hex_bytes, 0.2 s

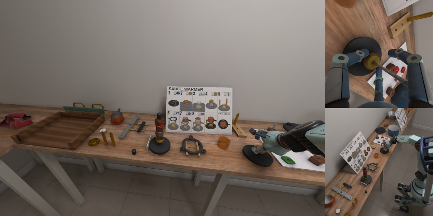R 479 410 381, 19 77 61, 86 -43 29, 52, tips 0 -35 146, 28 16 146, -30 17 147. Base. Camera 478, 0 47 88, 100 0 0

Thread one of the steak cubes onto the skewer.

8008008008008008009F380080080080E80C7FF800800800800800800
